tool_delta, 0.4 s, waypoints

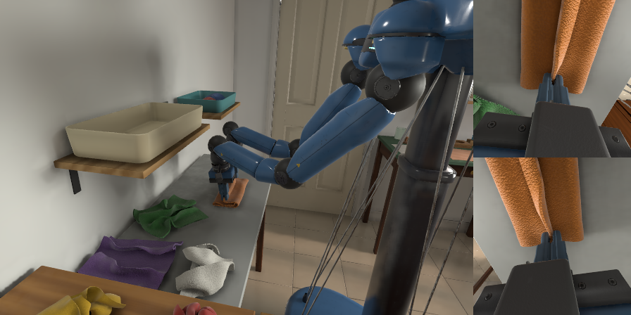R 5 538 1196, 11 99 -7, -97 13 22, 5. L -35 540 987, 13 99 2, 97 -12 -22, 4. Base. Camera 577, 1 35 94, 100 -2 0

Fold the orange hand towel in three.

R500501500500500500518 L500499500500500500515 B500500500
